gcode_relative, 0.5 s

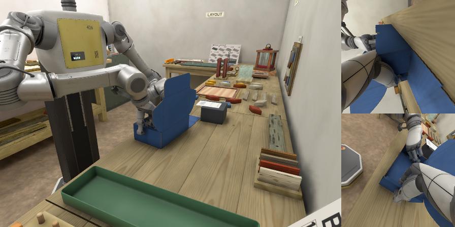R 580 -94 44, -1 -20 -98, 0 98 -20, 0, tips 18 41 122, 19 61 123, 7 48 68, -11 46 61. L 619 113 32, 86 4 -51, -5 100 0, 0, tips 18 -44 133, 26 -57 135, 6 -57 135, -11 -47 60. Base. Camera 1046 -610 407, -52 77 -37, 83 56 0

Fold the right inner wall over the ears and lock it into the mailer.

T1 G91 G1 X0.8 Y1.9 Z-4.8 A17.9 B-0.2 C0.9 S0.0
T1 M100 (thumb) 0.0 0.4 -1.0
T1 M100 (middle) 0.0 1.0 -0.7
T1 M100 (ring) 0.0 -0.1 -1.4
T2 G91 G1 X-0.1 Y-0.5 Z0.2
M100 (base) -0.1 -0.1 0.0
